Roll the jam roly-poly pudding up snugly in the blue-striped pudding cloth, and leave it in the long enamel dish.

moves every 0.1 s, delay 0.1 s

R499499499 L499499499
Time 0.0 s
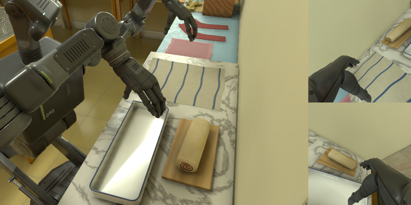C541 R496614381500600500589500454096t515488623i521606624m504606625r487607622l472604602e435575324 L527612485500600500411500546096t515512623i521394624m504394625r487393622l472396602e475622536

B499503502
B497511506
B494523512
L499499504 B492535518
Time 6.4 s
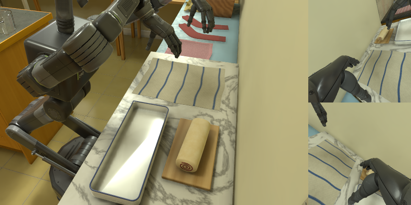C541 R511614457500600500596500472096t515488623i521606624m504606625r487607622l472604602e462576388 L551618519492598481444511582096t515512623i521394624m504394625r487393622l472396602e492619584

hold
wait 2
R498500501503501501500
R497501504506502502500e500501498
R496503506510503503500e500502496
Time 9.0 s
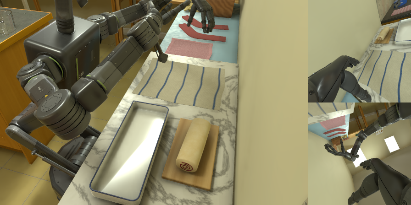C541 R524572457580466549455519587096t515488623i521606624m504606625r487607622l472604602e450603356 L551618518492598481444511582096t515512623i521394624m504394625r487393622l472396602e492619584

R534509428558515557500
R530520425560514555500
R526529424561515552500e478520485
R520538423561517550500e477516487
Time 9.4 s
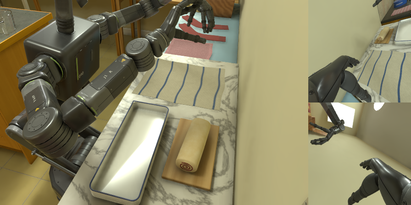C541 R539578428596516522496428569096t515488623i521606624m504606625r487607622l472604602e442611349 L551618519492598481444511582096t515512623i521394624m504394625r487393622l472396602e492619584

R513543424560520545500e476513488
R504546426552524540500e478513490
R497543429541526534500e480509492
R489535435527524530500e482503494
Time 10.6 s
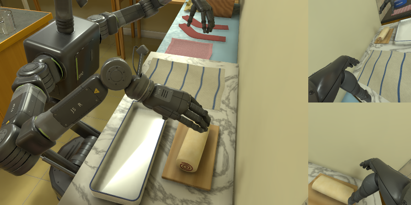C541 R523616366533593516590474464096t515488623i521606624m504606625r487607622l472604602e422617340 L551618518492598481444511582096t515512623i521394624m504394625r487393622l472396602e492619584

R471503496500493514500
R474502497500494512500
R479501498500494509500
R484499499501495507500
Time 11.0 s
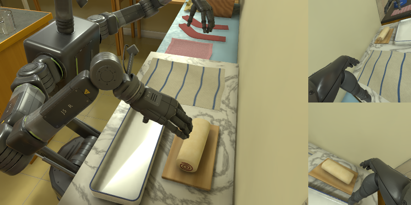C541 R511618365514598517596491472096t515488623i521606624m504606625r487607622l472604602e419615339 L551617518492598481444511582096t515512623i521394624m504394625r487393622l472396602e492619584

R488499500501497505500
R493499500
R497499500500499501500
R499499500
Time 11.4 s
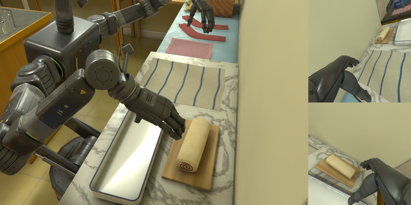C541 R507618364508598519597497476096t515488623i521606624m504606625r487607622l472604602e418615339 L551618518492598481444511582096t515512623i521394624m504394625r487393622l472396602e492619584

hold
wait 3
R498498501
hold
hold
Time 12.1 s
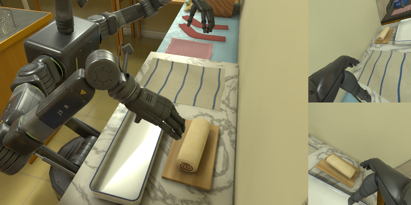C541 R507618364507598519597497476096t515488623i521606624m504606625r487607622l472604602e418615339 L551618518492598481444511582096t515512623i521394624m504394625r487393622l472396602e492619584

hold
R501500499t500503501i500497501m500497500r500497500l500498501 L498500494500499500500r500503500l500502501
R503502499t500506502m500498500 L498501486500498500500t500493502i500503501m500502500
R506503500t500502500i500499500m500498500l500499500 L497502473500497500500t500498501i500502501l500501500
R508504500i500499500 L496503463500496501500t500493502i500504501m500502500
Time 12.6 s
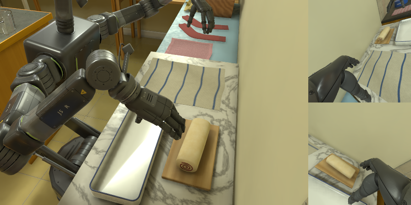C541 R508618364507598519597497476096t515491624i521603625m504604625r488604622l472603603e418615339 L551618516493598481443511581096t515511624i521395624m504394625r488396622l472397603e492619583

R509505499t500498500l500499501 L495504452500495501500t500501500i500501500l500501501
R510506499501500499500l501498501 L495505445500494502500m500501500l501502501
R512507499i500501500l500499501 L494505442500493501500l500501501
R514508499l500501500 L494506441500493501500l500499500e519494470
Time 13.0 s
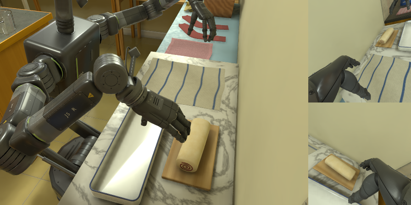C541 R512620364507598519597497476096t515490624i521602625m504604625r488604622l472602604e421616340 L550620498492598481437510577094t515508624i521402626m504396625r488396622l472398604e498619576

R514508499 L494505442499494501500
R514507500501500499500 L494506441499494501500
R514508500 L495506442500493501500
R514509500 L495506442500493501500
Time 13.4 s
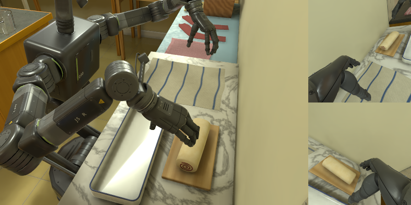C541 R518624364508598520597497476096t515490624i521604625m504604625r488604622l472601604e424617341 L549623474492598480430509571095t515509624i521402626m504396625r487396622l472399604e506617563

R514509501501501500500 L494505442500493502500
R514509501 L494506443499494502500e511492454
R513510503501500499500 L494506443499494501500
R512511502 L495506443499493501500
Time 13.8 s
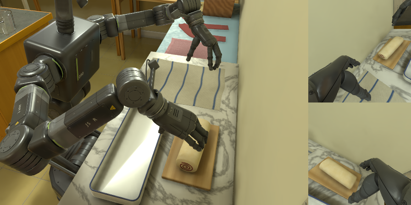C541 R524628364508597522597497476096t515490624i521604625m504604625r488604622l472601604e428618342 L547625450491597480424506565095t515509624i521402626m504396625r487396622l472399604e513614545

R511511503 L495505442500493501500
R511511505 L495505442500493501500
R509511506 L495506443500494501500e495494444
R507510507 L494507443499494501500e491494445
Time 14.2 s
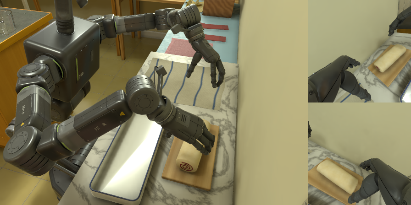C541 R529633365509597522597497476096t515490624i521604625m504604625r488604622l472601604e431620343 L546628427491597479418505557095t515509624i521402626m504396625r487396622l472399604e514611524

R505508506 L493510445499494501500e487496446
R503507507 L492515447499494500500
R501505506 L492520459499496500500e487503460
R501505505 L493522473e491501476
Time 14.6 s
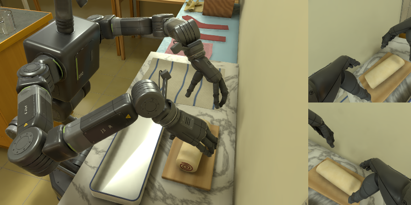C541 R531637367509597522597497476096t515490624i521604625m504604625r488604622l472601604e432621343 L544633404491597478414503551095t515509624i521402626m504396625r487396622l472399604e510610502

L497513488e496500489
Le498499495
hold
L499498502500500500500
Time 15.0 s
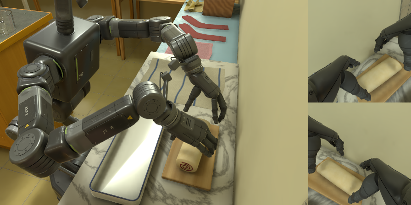C541 R532639368509597522597497476096t515490624i521604625m504604625r488604622l472601604e433622343 L543639396491597477413504549095t515509624i521402626m504396625r487396622l472399604e508610496

hold
hold
hold
hold
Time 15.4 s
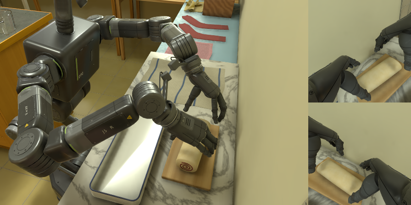C541 R532639368509597522597497476096t515490624i521604625m504604625r488604622l472601604e433622343 L543639396491597477413503549095t515509624i521402626m504396625r487396622l472399604e508610496

R499498503 L500499503
L500499504
hold
hold
hold
